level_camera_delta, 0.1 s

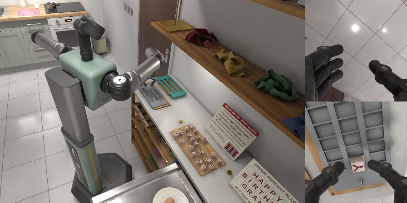R 34 1007 1380, -4 100 -3, -95 -5 -32, 35, tips 0 -27 145, 23 99 132, 0 26 146, -23 99 132. L -728 1110 1555, -1 100 -1, -87 0 49, 40, tips 0 29 145, 23 -28 147, 0 -28 147, -23 -28 147. Base. Camera 1104, 4 66 75, 100 -6 0

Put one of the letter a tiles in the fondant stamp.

R527498459500513501501t500500500i500502498m500500500r500502498 L501499500500500500501t500500500i500501500m500501500r500501500 B500500500
